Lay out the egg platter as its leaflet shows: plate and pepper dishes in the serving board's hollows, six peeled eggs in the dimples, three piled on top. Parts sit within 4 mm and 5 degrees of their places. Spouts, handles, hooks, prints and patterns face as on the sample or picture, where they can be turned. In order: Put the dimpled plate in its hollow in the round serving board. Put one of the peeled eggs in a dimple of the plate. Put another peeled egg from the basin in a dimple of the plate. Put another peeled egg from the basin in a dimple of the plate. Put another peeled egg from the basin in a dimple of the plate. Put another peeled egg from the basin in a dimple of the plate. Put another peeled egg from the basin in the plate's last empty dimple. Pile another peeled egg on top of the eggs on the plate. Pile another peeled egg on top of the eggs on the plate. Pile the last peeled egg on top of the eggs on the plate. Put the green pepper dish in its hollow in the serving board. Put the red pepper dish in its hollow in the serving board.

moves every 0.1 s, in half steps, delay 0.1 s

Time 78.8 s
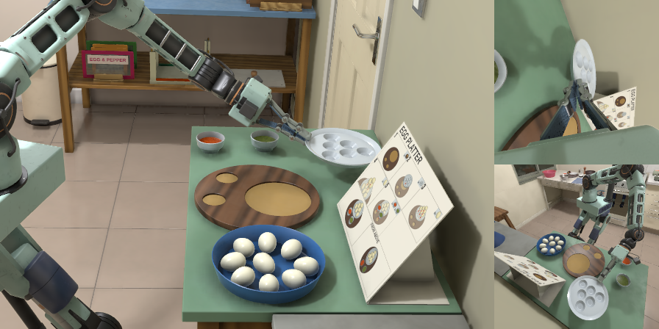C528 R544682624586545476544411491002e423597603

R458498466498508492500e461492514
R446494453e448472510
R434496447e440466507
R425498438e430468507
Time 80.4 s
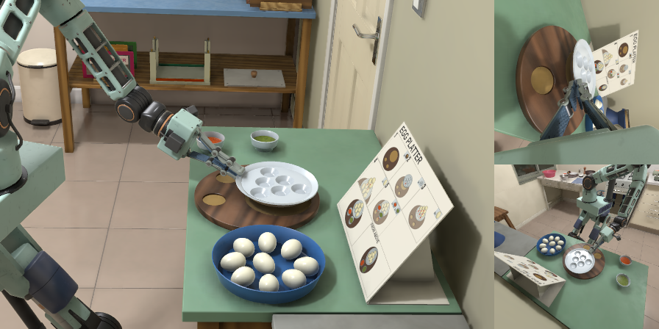C528 R504692593585543470541410488002e392590608

hold
R500498500498502496500
hold
R498498500498500498500
hold
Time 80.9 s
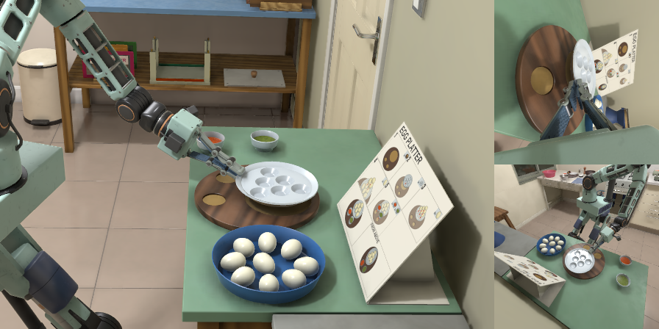C528 R504692593585542469541409488002e393590608

R500498500
R502502498
R504506494498500496500
R504512492496498496500
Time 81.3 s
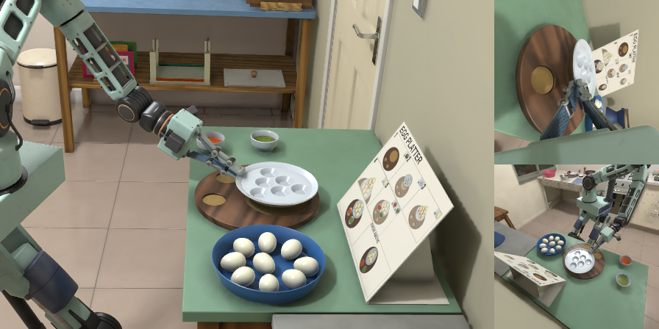C528 R504692592585542469541409489002e393591608

R504516490
R502516494498500498500
R502512498
R500508500
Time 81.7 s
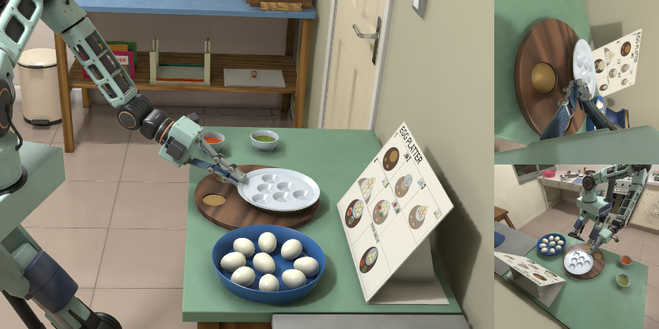C528 R505695591586542469541409490002e393595610

R498506500
hold
hold
hold
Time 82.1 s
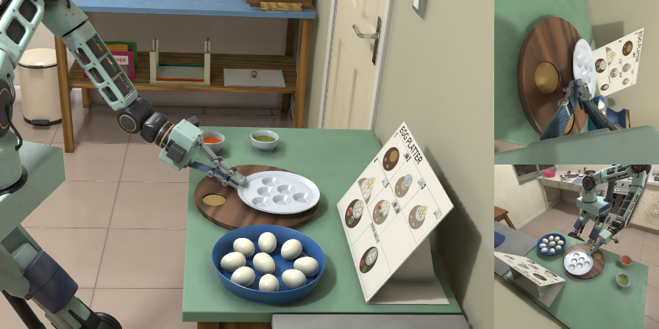C528 R505697591586541469540409490002e393597611

R500496500500500502510
R500494500500500502503
hold
hold
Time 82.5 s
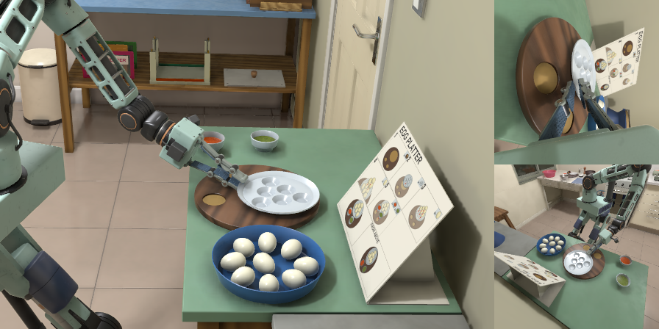C528 R505696591585542469541409490011e394595610

R498500502
R496498502
R494498502
R492500502
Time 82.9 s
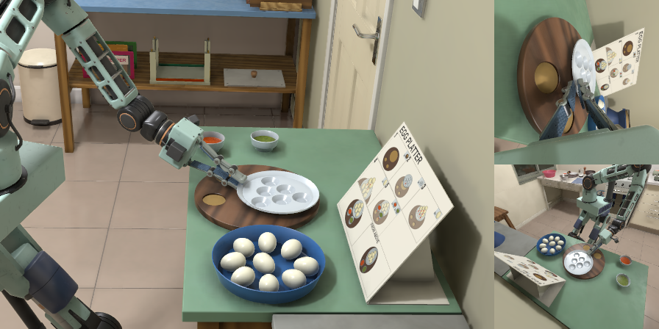C528 R505696591585542469541409490008e393595610

R492500502
R494500502
hold
hold
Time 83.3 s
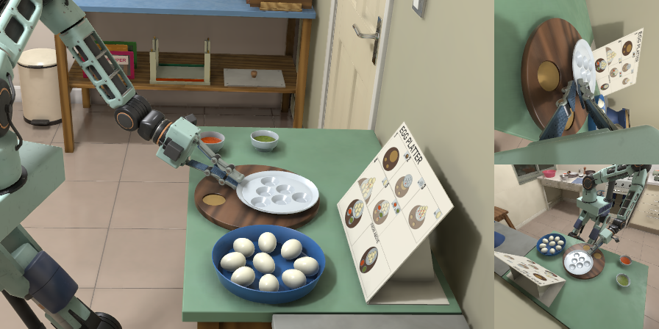C528 R503696591585542469541409490008e392595610

R500500500
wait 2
R504500498
R508500498
R508500498
R506500498
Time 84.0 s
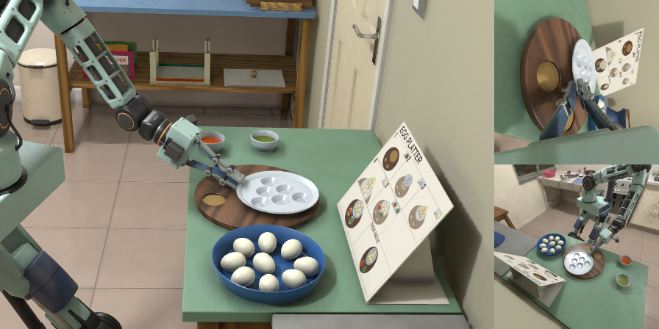C528 R504696591585542469541409490008e393595610

hold
hold
hold
R496498500
R492498502
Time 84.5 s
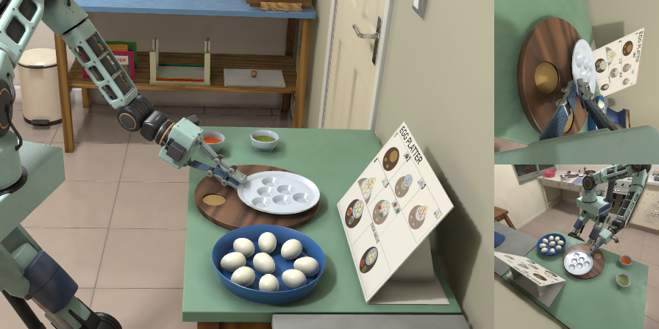C528 R505696591585542469541409490008e393595610

R490496506
R486494505
R474488509
R465482510e499462484
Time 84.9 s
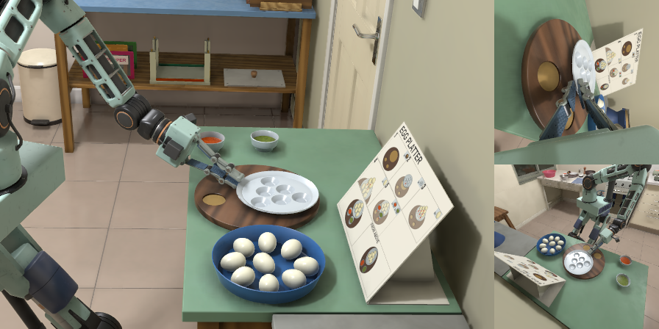C528 R503696592585542469541409490008e392594610

R480468501502500508500
R501460486503498518500
R507470476508496540500
R507486478513492561500
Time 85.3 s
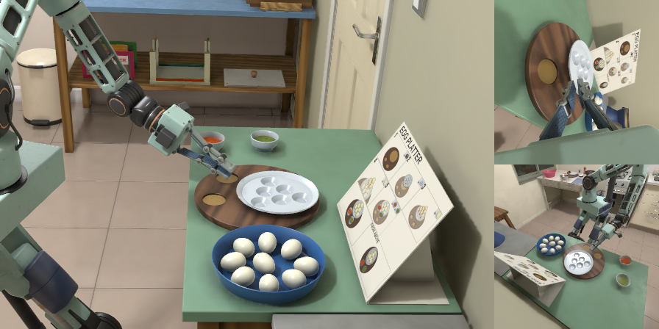C528 R498689592583548470547412489008e394581603

R507494480515490559500
R507494486514490551500
R504496490512490545500e585450390
R507496486512490543500e579464394
